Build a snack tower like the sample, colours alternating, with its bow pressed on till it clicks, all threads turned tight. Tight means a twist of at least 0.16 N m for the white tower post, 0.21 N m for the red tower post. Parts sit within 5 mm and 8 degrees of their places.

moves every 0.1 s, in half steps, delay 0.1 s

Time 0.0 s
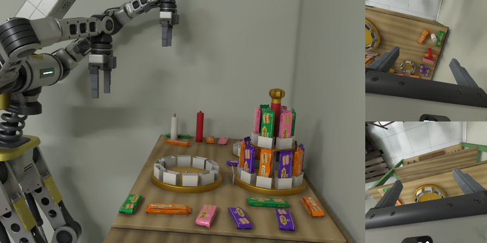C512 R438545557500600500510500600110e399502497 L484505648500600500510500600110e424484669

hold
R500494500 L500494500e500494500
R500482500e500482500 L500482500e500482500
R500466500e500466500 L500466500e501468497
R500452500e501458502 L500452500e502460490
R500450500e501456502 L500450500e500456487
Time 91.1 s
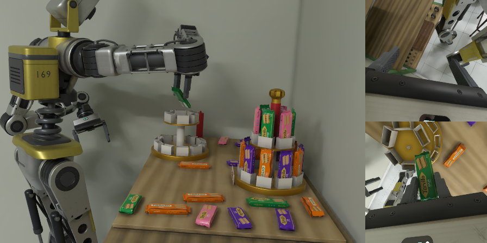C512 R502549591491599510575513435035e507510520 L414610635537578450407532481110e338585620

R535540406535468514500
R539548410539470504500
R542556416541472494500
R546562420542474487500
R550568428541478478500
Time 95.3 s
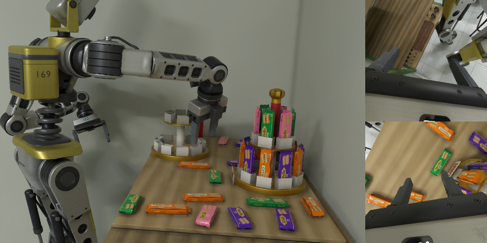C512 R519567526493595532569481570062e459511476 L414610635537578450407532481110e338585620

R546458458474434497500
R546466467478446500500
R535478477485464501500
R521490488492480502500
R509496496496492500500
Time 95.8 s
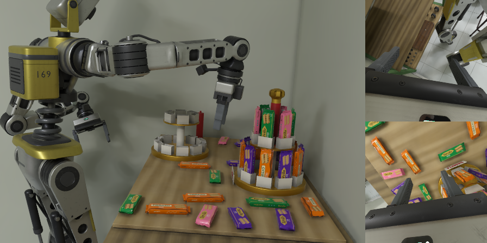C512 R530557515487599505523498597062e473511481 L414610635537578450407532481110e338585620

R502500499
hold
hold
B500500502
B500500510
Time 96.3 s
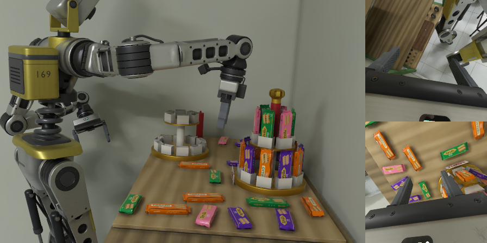C512 R531556515486599502519500598062e474511482 L414610635537578450407532481110e338585620

B500500522
R501500502 B500500533
R502500504 B500500543
B500500552
L498500501 B500500560
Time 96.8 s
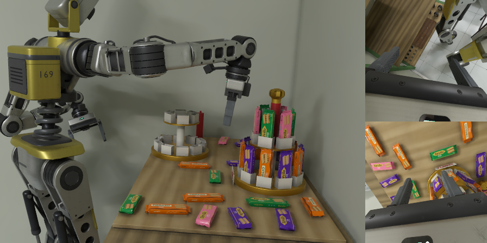C512 R537556529486599501510500599062e483511490 L409610637542578454410532472110e335585615

B500500567
B500500572
R501500502 B500500575
B500500577
B500500578
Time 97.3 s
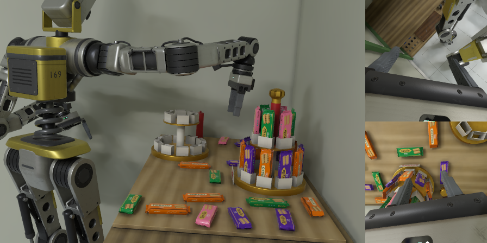C512 R545556568486599498484500599062e504511517 L394609639553578466420532450110e328585599

B500500576
B500500572
B500500567
B500500561
R499500498 B500500554
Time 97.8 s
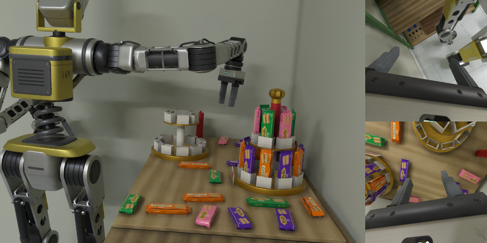C512 R543556612488599494457500590062e517511551 L377610638560578482437532429110e325585580

B500500545
B500500534
B500500523
R501500497 B500500512
L503500501
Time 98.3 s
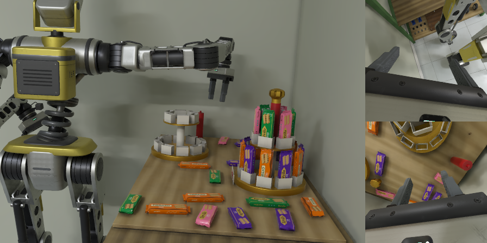C512 R536556634489599492443500582062e520511571 L368610635562578492449532420110e326585570

R501500497
hold
hold
hold
R500504500 L500504500
R500514500e500514500 L500514500e500514500
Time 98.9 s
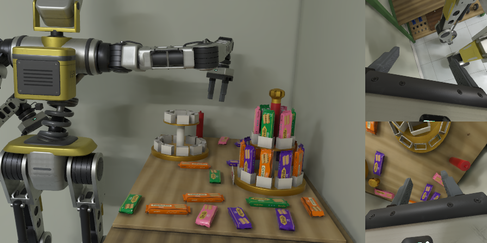C512 R536556635489599492443500582062e520511571 L368610635562578492449532420110e326585570

R500528500e500532500 L500528500e500532500
R500542500e500542500 L500542500e500542500
R500552500e500542500 L500550500e499542498
R500552500e499542498 L500552500e498540496
R500544500e500540500 L500546500e499540498
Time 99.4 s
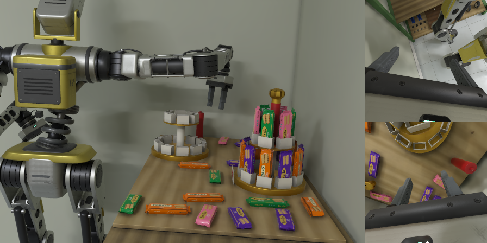C512 R536566635489599492443500582062e520519571 L368619635562578492449532420110e326593569

R500538500e500540500 L500540500e500540500
R500538500e500540500 L500538500e500540500
R500538500e500540500 L500538500e500540500
R500540500e500540500 L500538500e500540500
R500538500e500540500 L500538500e500540500
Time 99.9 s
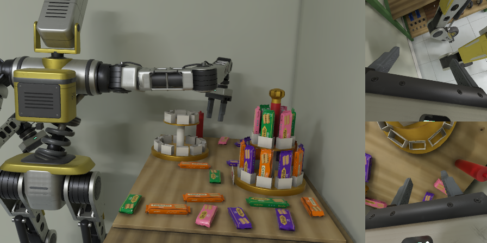C512 R536577635489599492443500582062e520530571 L368631635562578492449532420110e326604569

R500530500e501540502 L500532500e501542502
R500518500e501532502 L500518500e502534504
R500506500
hold
hold
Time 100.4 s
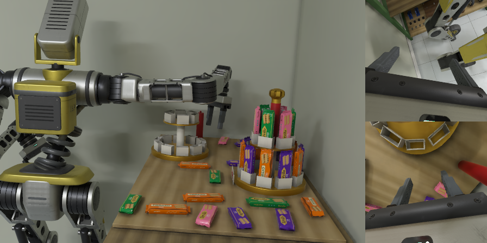C512 R536584635489599492443500582062e520539571 L368637635562578492449532420110e326613570

hold
hold
R505502497500512496500
R514502496498526490500
R523502492498546481500
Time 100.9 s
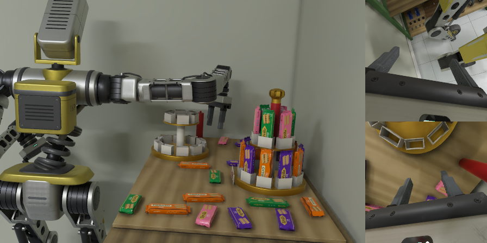C512 R537584635491599492448502586062e520538571 L368637635562578492449532420110e326613570

R530504488499566474500
R534506484502576471500
R538506482504580471500e494496483
R538504482508582474500e493498481
R540504481512584474500e492496479
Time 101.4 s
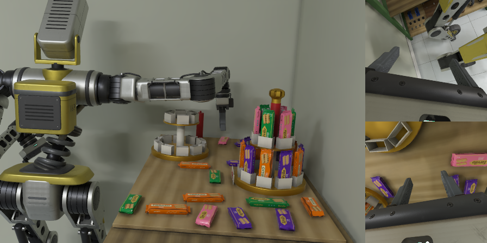C512 R545585631510599493513506599062e518536566 L368637635562578492449532420110e326613570

R541506478514584473500e492498479
R540506477515584475500
R541506474518584478500
R541506474520584477500
R541506474521584479500
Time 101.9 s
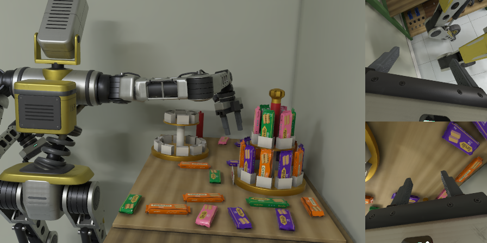C512 R557587624527596492579483559062e516535562 L368637635562578492449532420110e326613569

R541508474523584478500e497504493
R542506471523584478500e497506493
R541506470524584480500e500508496
R541506470524584480500e502508499
R542508471523582478500
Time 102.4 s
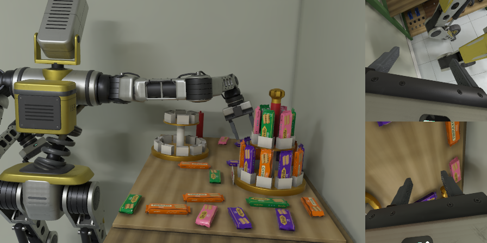C512 R568588616537592486590461480062e516536559 L368637635562578492449532420110e326613570

R541508470522582476500
R541506470522584476500
R541506470521582474500
R540506472520582473500e509514520
R539506470519582471500
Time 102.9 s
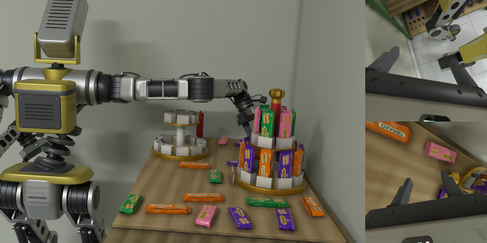C512 R579590608541587472537456418062e517537562 L368637635562578492449532420110e326612569

R540506472519580469500
R537506471516578468500
R537506471515578466500
R538506473513578463500
R536506474511576462500e513518551
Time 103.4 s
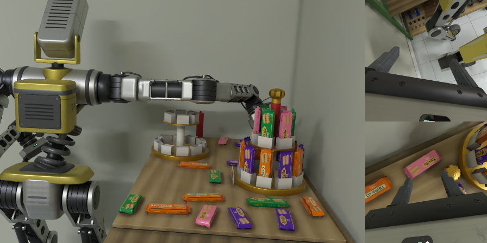C512 R590592600539580454458472414062e520539571 L368637635562578492449532420110e326612569

R534504477508572461500
R532502478506566462500
R524502484503550470500
R515502490501532479500
R507500497500516491500
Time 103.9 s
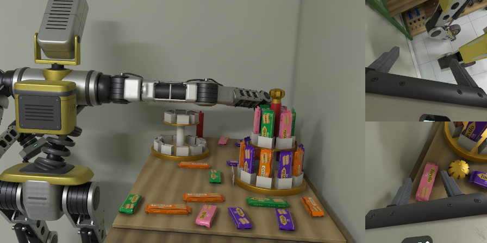C512 R598593594532571438412498453062e523544586 L368637635562578492449532420110e326613570

hold
R500500500
hold
R500502500
R500512500500498500500
R500524500
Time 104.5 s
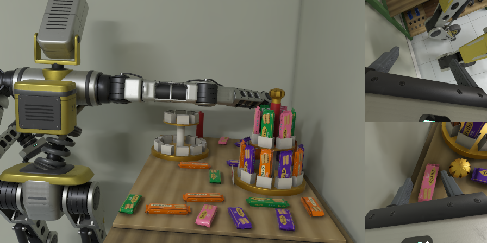C512 R599593594530571436410500457062e523544589 L368637635562578492449532420110e326613570

R500536500
R499542503500498500500
R499538503
R498528501
R500514500502500499500
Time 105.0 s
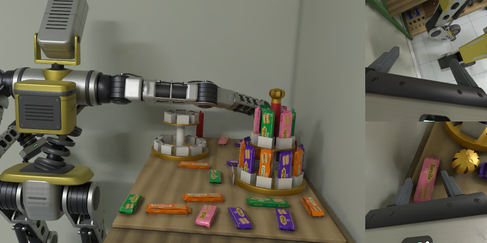C512 R598602594532571437411500455062e523546591 L368637635562578492449532420110e326613570

R500504500
hold
hold
R500500500500500500497
hold
hold
